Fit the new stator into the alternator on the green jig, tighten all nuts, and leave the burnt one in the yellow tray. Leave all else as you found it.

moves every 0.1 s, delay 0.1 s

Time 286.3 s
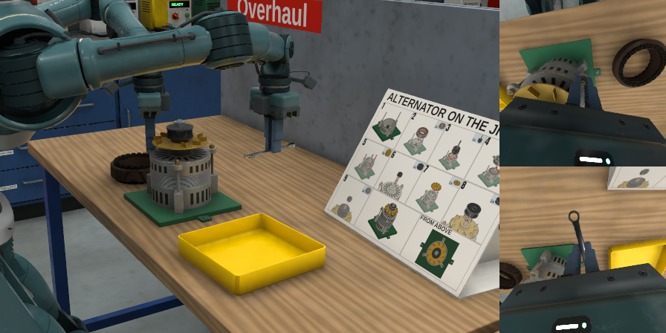C518 R512600593500600500563500422009e488532523 L444603610500600500503500600009e405527671

L499500500500555501500
L499500500500555501500
L499500500500555501500e500502501
L499500500500555501500
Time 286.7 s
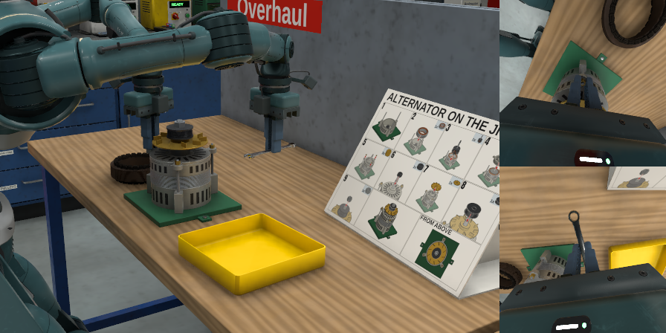C518 R512600593500600500563500422009e488532523 L444603610501600500574500567009e405529672

L499500500500555501500
L499500500500555501500e500502501
L499500500500555501500
L499500500500555501500
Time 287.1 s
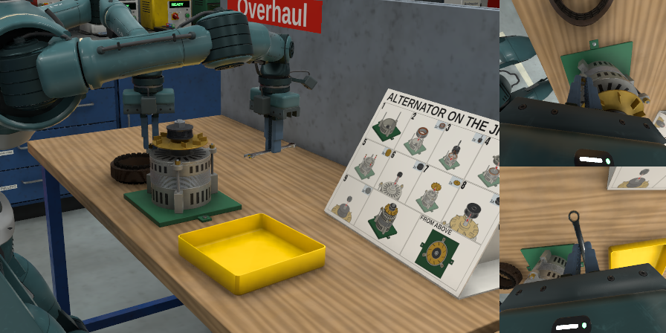C518 R512600593500600500563500422009e488532523 L444603610501600500600499493009e405530672

L499500500500555501500e500502501
L499500500500555501500
L499500500500555501500e501500499
L499500500500555501500
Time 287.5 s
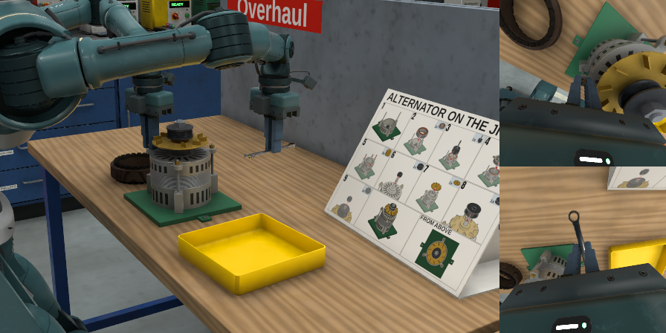C518 R512600593500600500563500422009e488532523 L444603610501600500564500423009e405531672

L499500500500556501500
L499500500500555501500e500501501
L499500500500555501500
L499500500500555501500
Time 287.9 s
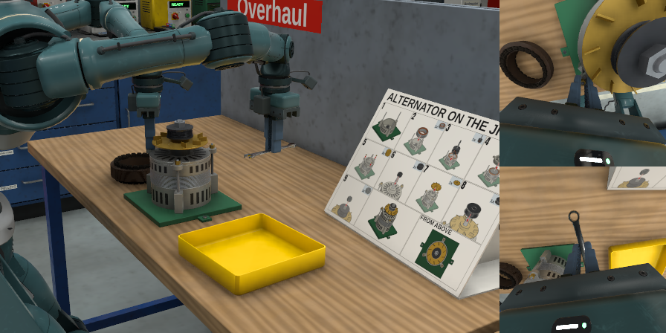C518 R512600593500600500563500422009e488532523 L444603610501600500489500401009e405532672

L499500500500555501500e500502501
L499500500500544501500
L499500500500522501500
L499500500500506501500
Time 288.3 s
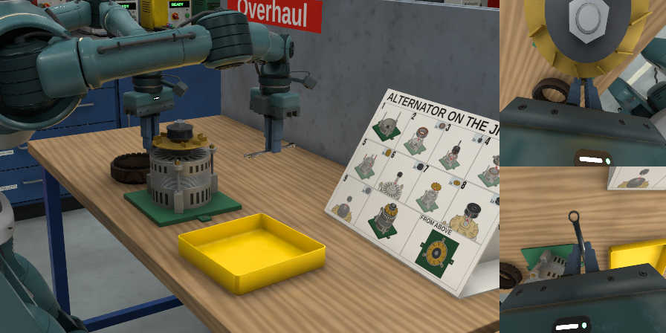C518 R512600593500600500563500422009e488532523 L444603610501600500429500430009e405533673

hold
hold
L499500500500500501510
L499500500500500501505
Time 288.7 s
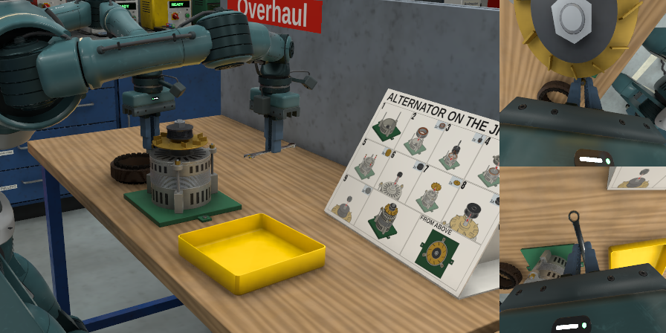C518 R512600593500600500563500422009e488532523 L444603610500600500427500431009e405533673

hold
hold
L501500500500487500500
L501500500500466500500e500496499
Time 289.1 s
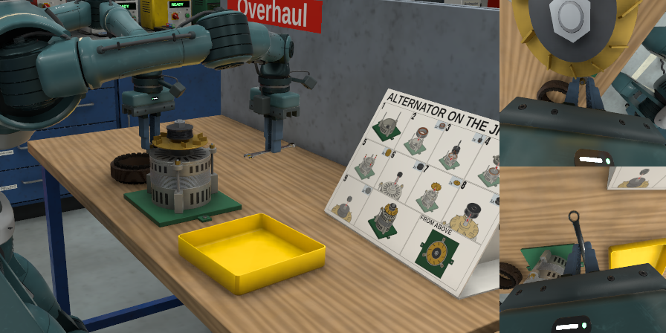C518 R512600593500600500563500422009e488532523 L444603610500600500432500427014e405533673

L500500500500451500500
L500500500501446500500
L500500500501445500500
L500500500500445500500
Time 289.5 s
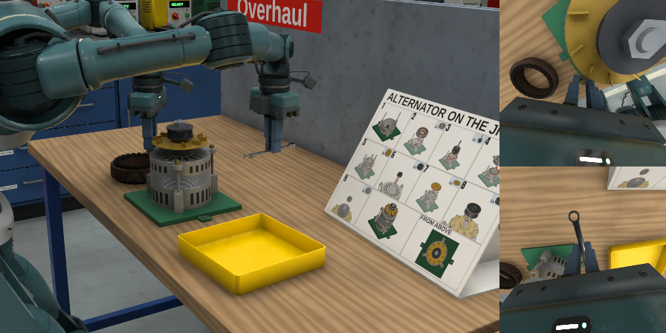C518 R512600593500600500563500422009e488532523 L444603610500600500501500400014e405532672

L500500500500445500500e500495499
L500500500500445500500
L500500500501445500500
L500500500500445500500
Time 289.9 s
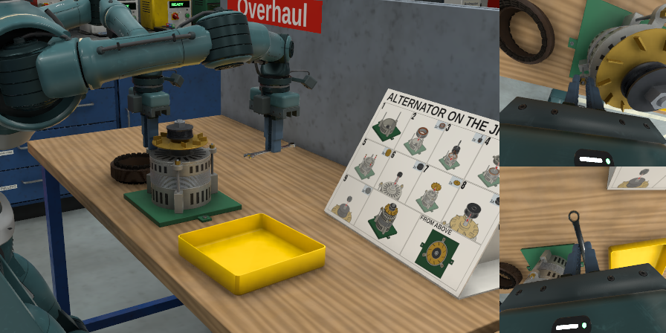C518 R512600593500600500563500422009e488532523 L444603610500600500573500431014e405530672

L500500500500445500500
L500500500500445500500e500496499
L500500500501445500500
L500500500501445500500
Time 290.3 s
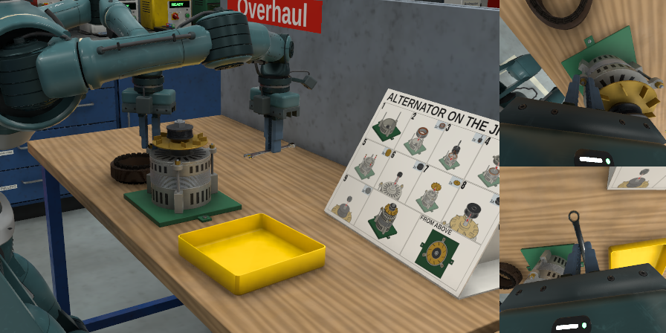C518 R512600593500600500563500422009e488532523 L444603610500600500600500505014e405529672

L500500500500445500500
L500500500500445500500e500496499
L500500500500445500500
L500500500501445500500
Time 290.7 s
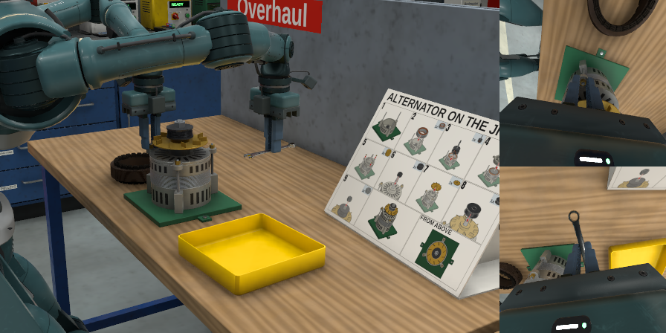C518 R512600593500600500563500422009e488532523 L444603610500600500566500575014e405528671

L500500500501445500500
L500500500501445500500e501495498
L500500500500445500500
L500500500500445500500
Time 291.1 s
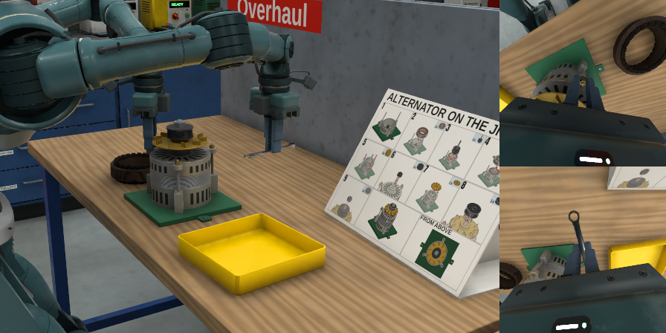C518 R512600593500600500563500422009e488532523 L444603610500600500491500600014e405527671

L500500500501445500500
L500500500501445500500e501494498
L500500500500445500500
L500500500500445500500
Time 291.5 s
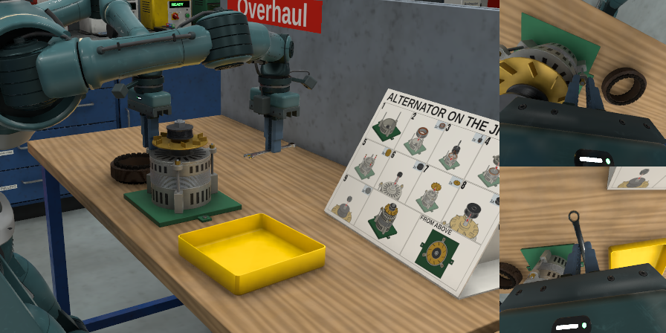C518 R512600593500600500563500422009e488532523 L444603610500600500422500563014e405525671

L500500500500457500500
L500500500500478500500
hold
hold
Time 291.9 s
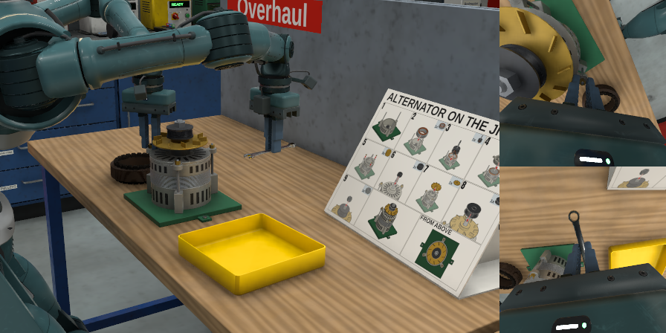C518 R512600593500600500563500422009e488532523 L444603610500600500404500528014e405525671

L500500500500501500486
hold
hold
hold
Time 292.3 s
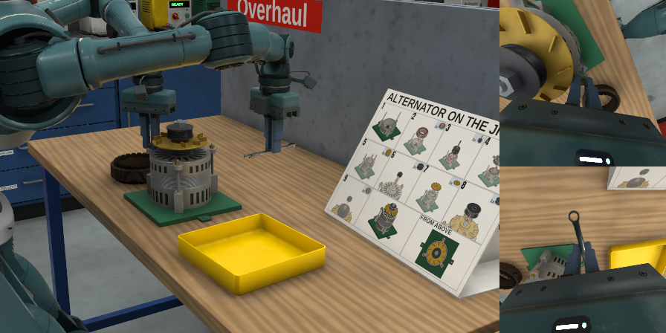C518 R512600593500600500563500422009e488532523 L444603610500600499404500528009e405525671

L499500500501503500500
L499500500500522500500e501498498
L499500500500543500500
L499500500500553500500
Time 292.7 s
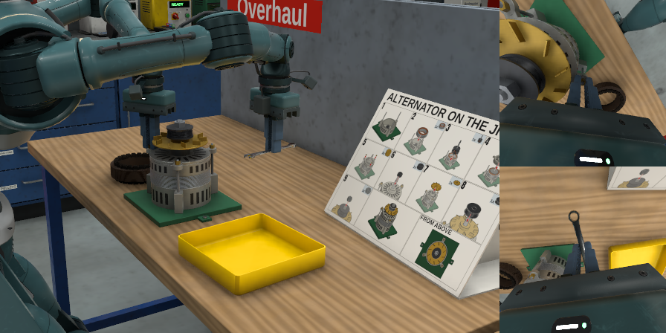C518 R512600593500600500563500422009e488532523 L444603610500600500417500556009e405525670

L499500500500555500500
L499500500500555500500
L499500500500555500500e500502500
L499500500500555500500
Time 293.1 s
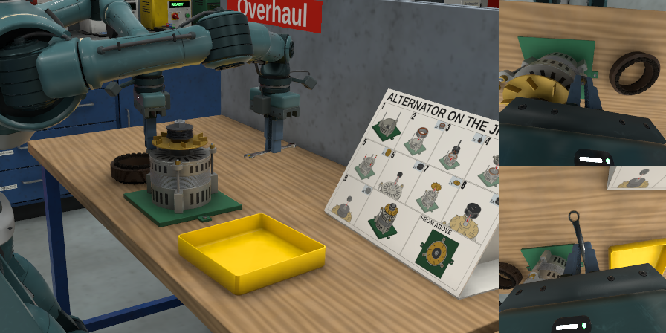C518 R512600593500600500563500422009e488532523 L444603610500600500483500599009e405527671

L499500500499555500500
L499500500499555500500e500503500
L499500500500556500500
L499500500500555500500
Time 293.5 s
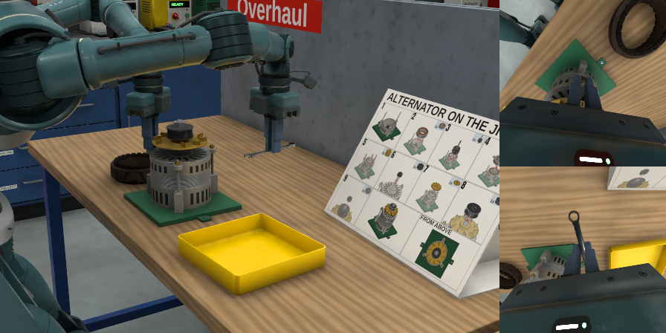C518 R512600593500600500563500422009e488532523 L444603610500600500559500580009e405528671

L499500500500555501500
L499500500500555501500e500502501
L499500500500555501500
L499500500500555501500
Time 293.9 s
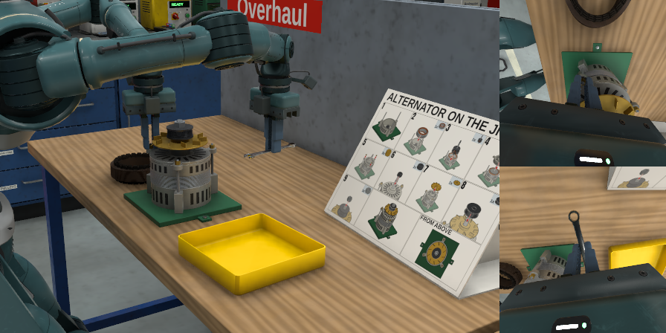C518 R512600593500600500563500422009e488532523 L444603610500600500599499513009e405530672

L499500500499555501500e500501500
L499500500500556501500
L499500500500555501500
L499500500500555501500
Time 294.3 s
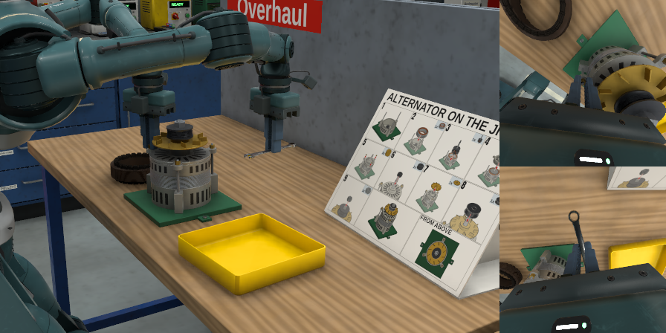C518 R512600593500600500563500422009e488532523 L444603610501600500578500438009e405531672

L499500500500555501500e500502501
L499500500500556501500
L499500500500552501500
L499500500500534501500
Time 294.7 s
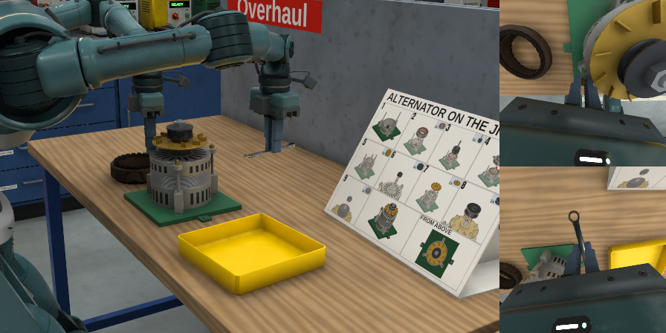C518 R512600593500600500563500422009e488532523 L444603610500600500512500401009e405532672

hold
hold
L499500500500502500500
hold
L499500500500504500500
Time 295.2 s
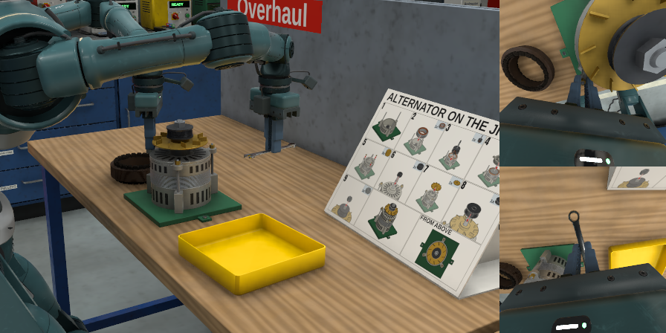C518 R512600593500600500563500422009e488532523 L444603610500600500501500400009e405532672

L499500500500520500500e501497498
L499500500500535500500
L500500500500529500500
hold
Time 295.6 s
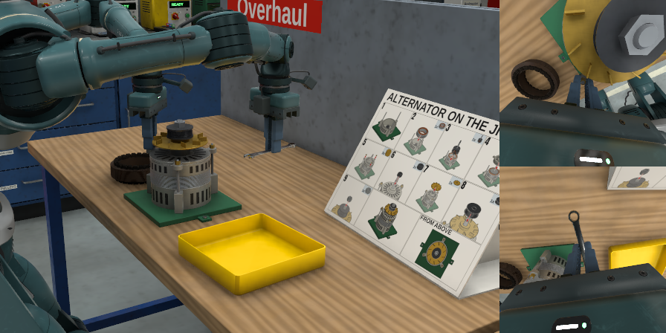C518 R512600593500600500563500422009e488532523 L444603610500600500468500405010e405532672

hold
hold
R503500510
R505501523
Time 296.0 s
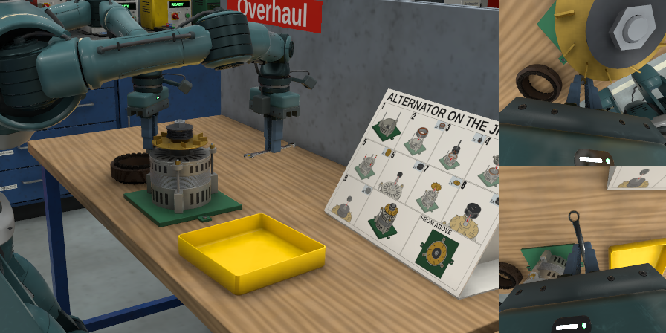C518 R512600595500600500563500422009e488532524 L444603610500600500466500406010e405532672

R502502538
R498503547
R489503551
R479503549
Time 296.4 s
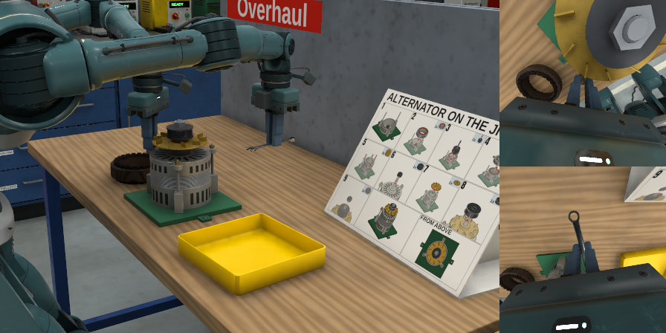C518 R511601613499600499563500422009e481537545 L444603610500600500466500406010e405532672

R469503541
R465503532
R469502520
R477502510
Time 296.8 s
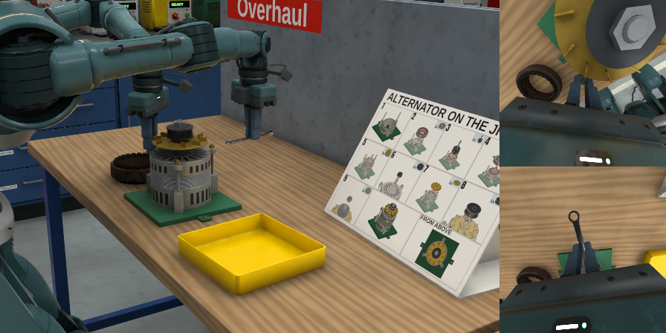C518 R497603627500600499563500422009e473539556 L444603610500600500466500406010e405532672

R489501503
hold
R500499500
hold
hold
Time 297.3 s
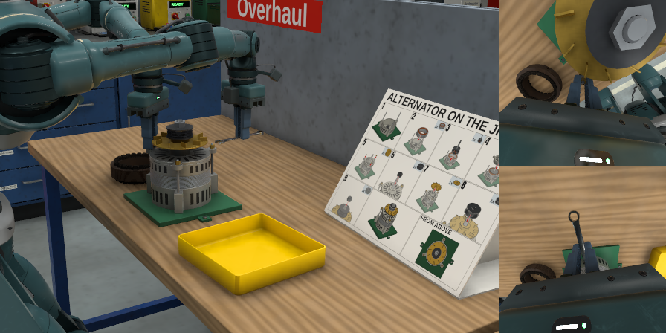C518 R494603628500600500563500422009e473539556 L444603610500600500466500406010e405532672

hold
R497501501500495500500
R493501503500490500500
R490501504500488500500
R491500502500490500500
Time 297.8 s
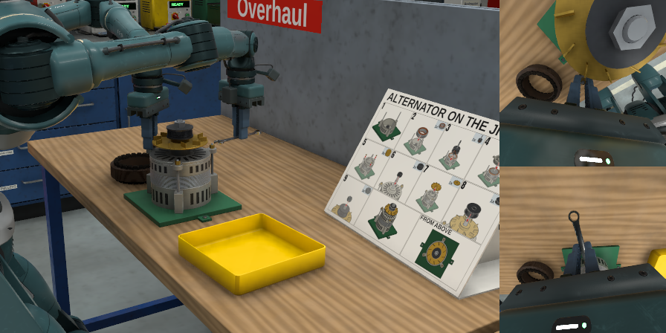C518 R492603629500600500570500428009e472539557 L444603610500600500466500406010e405532672

R494500498500494500500
R496501494
R497502493
R497501494e504493494
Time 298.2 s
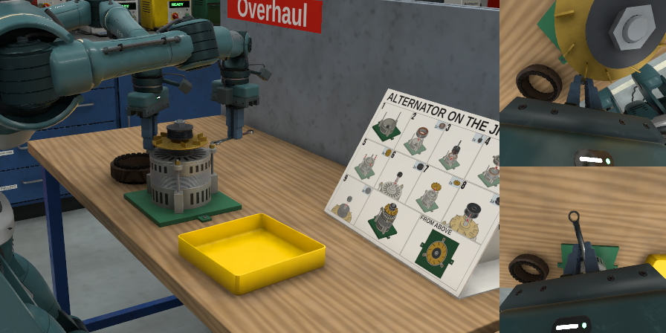C518 R490603628500600500575500434009e474538554 L444603610500600500466500406010e405532672

R497501495e503495495
R498500496
hold
R499500499
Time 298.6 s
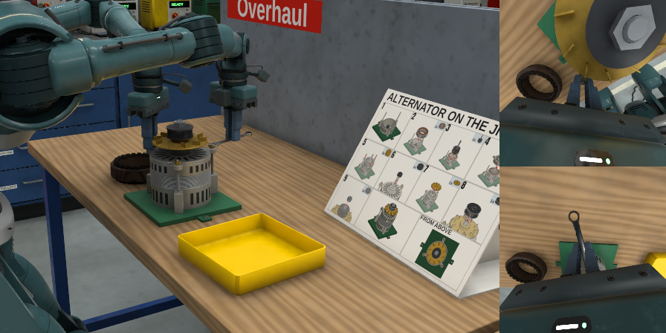C518 R489604626500600500575500434009e475537553 L444603610500600500466500406010e405532672

hold
hold
R500500500 L501500499500500500510
L501500499500500500504
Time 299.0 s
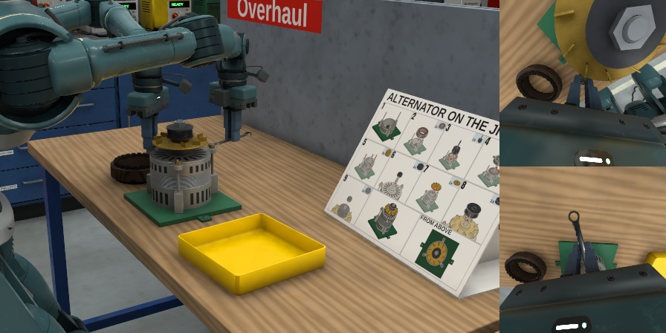C518 R489604626500600500575500434009e476536552 L444603610500600500466500406013e405532672

L500498500
L499491500
R500500499500501500500 L500480500500499500500
R503500496500508500500 L500468501500490500500
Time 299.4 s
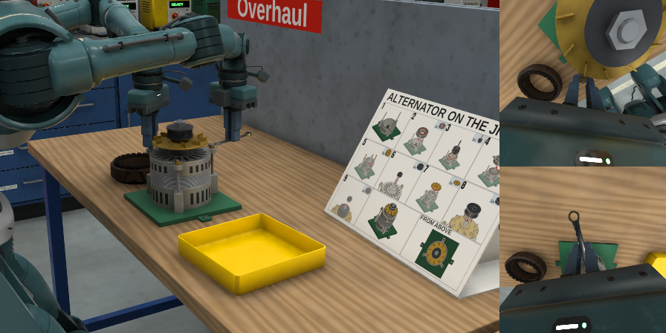C518 R489604626500600500574500433009e476536552 L444599610500600500467500406014e404530672

R506499493500515500500 L500459503500481500500
R507499491500519500500 L498453506500474500500e485473501
R507499491500520500500 L496450511500471500500
R506500490500520500500 L494452519500470500500
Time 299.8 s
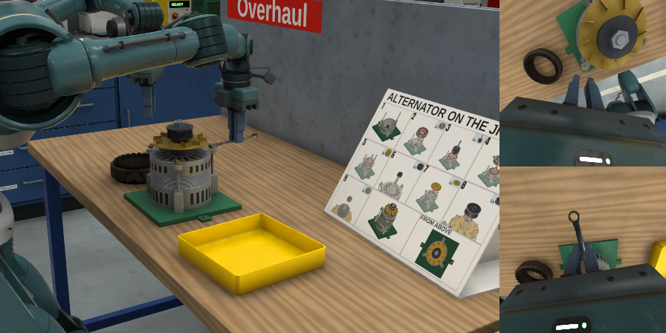C518 R492604622500600500555500417009e478536549 L443580613500600500501500400014e398520673

R505500490500520500500 L491458527500470500500
R505500489499520500500 L488470537500470501500
R504500488499520500500 L485482544500470501500e459499514
R503500488499520500500 L483493548500470500500e456505514
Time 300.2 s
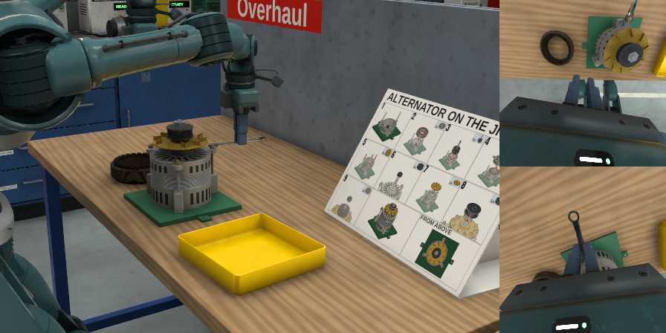C518 R494604618500600500530500405009e480534545 L438566627500600499544500410014e383516678

R502500488500521500500 L483501549501471500500e458512513
R501500487500521501500 L484507549501471501500e461515511
R500500487500521501500 L484510549500471501500
R499500487499521501500 L484512549501470500500
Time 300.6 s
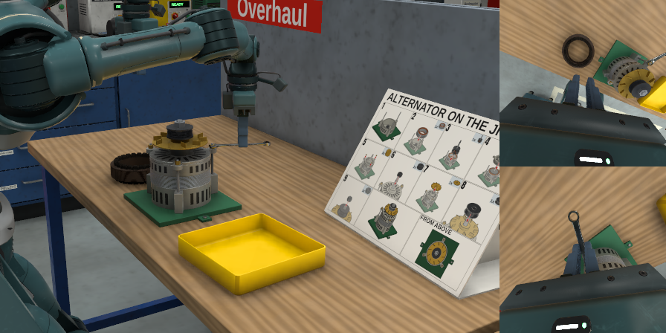C518 R495604613500600501501501400009e483532540 L432568649500600499578500437014e365522683

R498500487499520501500 L483512548501470500500
R496500488499520501500 L483511548501471500500
R495500487499521501500e502490489 L483509548501471500500
R494500487499521501500 L485504544500474500500
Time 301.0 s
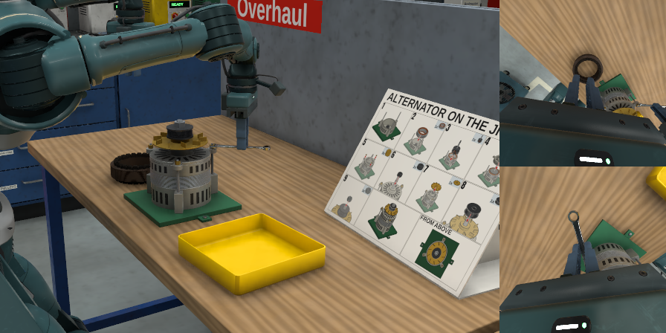C518 R495604608501600500473501404009e484529535 L425573669500600500597500477014e352531684

R493500488499521501500 L487499538500478500500
R492500488499522501500 L491497526501484501500
R491500488500522501500 L495497515501490500500
R490500489500521501500 L498498507
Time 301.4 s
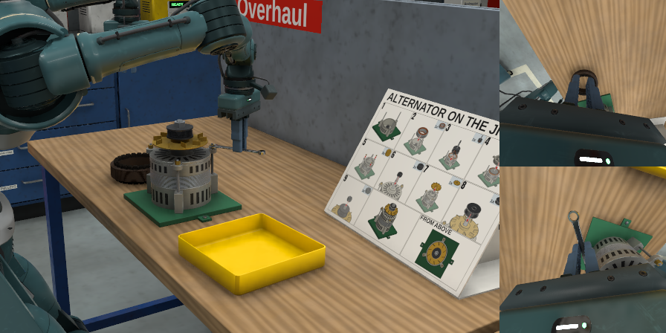C518 R493604603501600501446501416009e485526531 L421573681500600500600500502014e347533684

R489500490499521501500 L499499503500499500500
R488500490499522501500 L499499500
R487500491499522501500
R487500492499522502500
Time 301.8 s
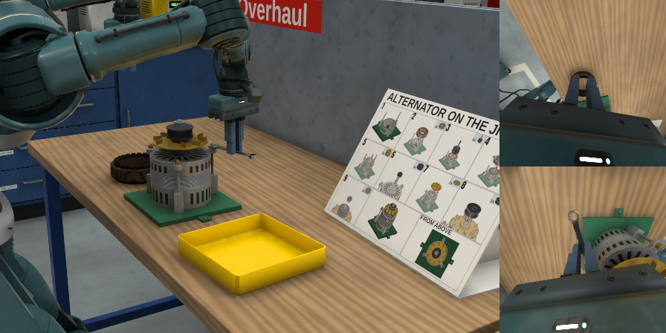C518 R490604599501600500424501435009e485523528 L420572682500600499600500503014e347533684

R486500493500521502500
R485500494500522502500
R485500495500521502500
R488500497500514502500
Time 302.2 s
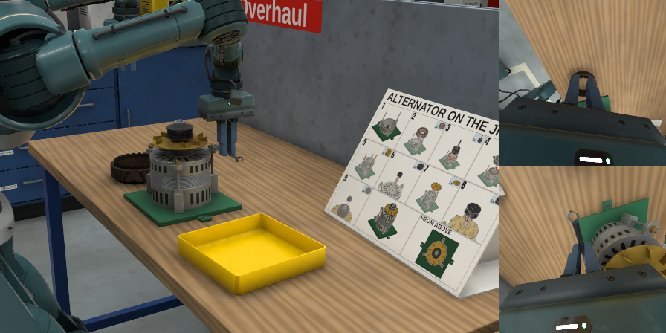C518 R486604597501600500409501458009e485521526 L421572682500600500600500502014e347533684

hold
hold
hold
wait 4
R498500502500496501500
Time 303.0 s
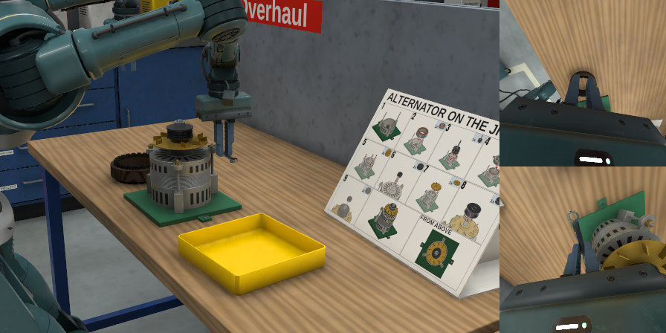C518 R485604596501600500408501462009e485520526 L421572682500600500600500502014e347533684

R502500503500490501500e500503504
R504499502500491501500
R503499499
R504499496500498500500
